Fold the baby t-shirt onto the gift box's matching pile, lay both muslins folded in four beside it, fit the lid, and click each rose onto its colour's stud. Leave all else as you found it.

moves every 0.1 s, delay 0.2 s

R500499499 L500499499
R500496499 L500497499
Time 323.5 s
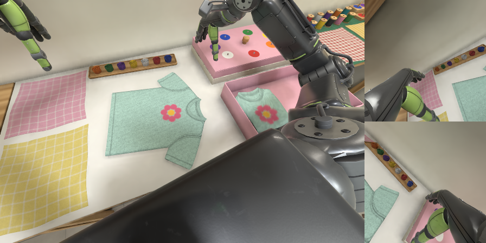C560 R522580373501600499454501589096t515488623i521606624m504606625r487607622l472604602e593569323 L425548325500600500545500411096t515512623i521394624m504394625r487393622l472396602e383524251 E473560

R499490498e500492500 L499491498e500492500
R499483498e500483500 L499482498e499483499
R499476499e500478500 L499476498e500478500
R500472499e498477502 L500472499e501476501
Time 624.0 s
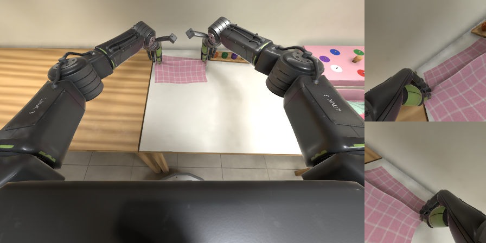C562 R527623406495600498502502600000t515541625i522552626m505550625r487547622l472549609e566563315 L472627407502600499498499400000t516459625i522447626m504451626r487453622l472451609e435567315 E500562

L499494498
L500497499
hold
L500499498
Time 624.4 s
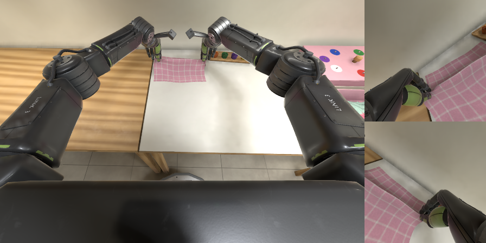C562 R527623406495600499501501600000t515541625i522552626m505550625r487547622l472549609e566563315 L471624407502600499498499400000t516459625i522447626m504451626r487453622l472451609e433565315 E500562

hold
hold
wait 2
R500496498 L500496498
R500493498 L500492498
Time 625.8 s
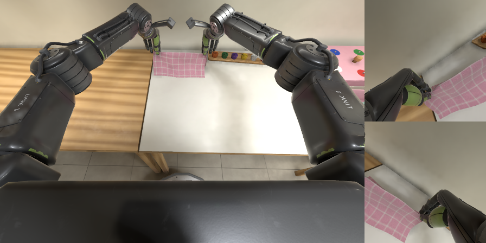C562 R527612405495600499501501600000t515541625i522552626m505550625r487547622l472549609e569559315 L471612407504600500498500400000t516459625i522447626m504451626r487453622l472451609e430561315 E500562

R500481494 L500482494
R500482494501500500500 L499482493501500500500
R500485493501499500500 L500485492501500500500
R500487492502500500500 L500486492502500500500
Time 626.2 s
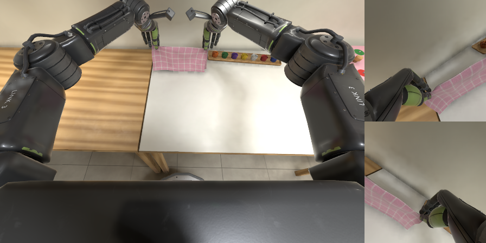C562 R527604403495600500502500600000t515541625i522552626m505550625r487547622l472549609e572554315 L471604405504600502498502400000t516459625i522448626m504451626r487453622l472451609e426556315 E500562

R500489491 L500489491
R500490490501500500500 L499491490501500500500
R500492489501500500500 L500493489502500500500
R500494489502500501500 L500494489
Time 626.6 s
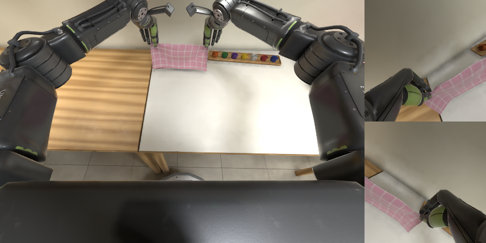C562 R527599401495600502502498600000t515541625i522552626m505550625r487547622l472549609e576552314 L471599402504600504498504400000t516459625i522448626m504451626r487453622l472451609e422555314 E500562

R500497490 L500496490501500500500
R500498491 L500497491
R500498493 L500498493
R500498495501500500500 L500498495501500500500
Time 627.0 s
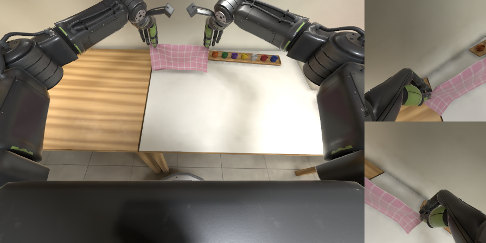C562 R527597397494600505502496600000t515541625i522552626m505550625r487547622l472549609e581551313 L471597398504600506498507400000t516459625i522448626m504451626r487453622l472451609e417554313 E500562

hold
R500499498
hold
hold
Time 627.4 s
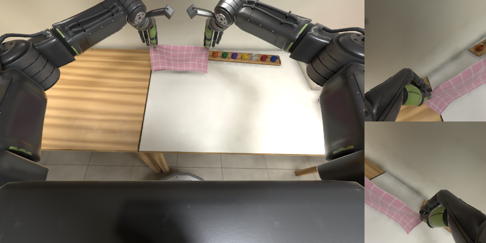C562 R527597396494600505502495600000t515541625i522552626m505550625r487547622l472549609e583551312 L471597397504600507499507400000t516459625i522448626m504451626r487453622l472451609e416555312 E500562

hold
hold
L501499499
hold
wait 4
